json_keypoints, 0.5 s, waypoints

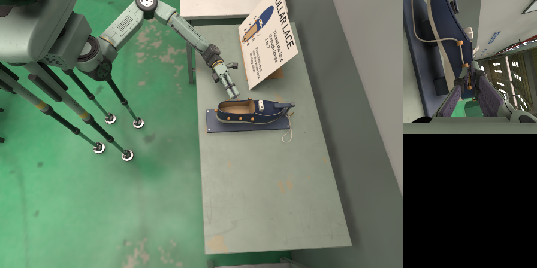R 843 31 126, 58 -81 0, -19 -13 97, 4. Base. Camera 810 -526 1024, -7 35 -93, 98 21 0
{"arm": {"points": [773.1, 128.3, 125.1, 845.0, 32.1, 113.8, 840.4, 29.0, 137.5]}, "base": [0.0, 0.0, 0.000]}

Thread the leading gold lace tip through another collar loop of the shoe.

{"arm": {"points": [765.0, 119.3, 127.0, 844.8, 29.6, 117.2, 841.1, 26.5, 136.6]}}
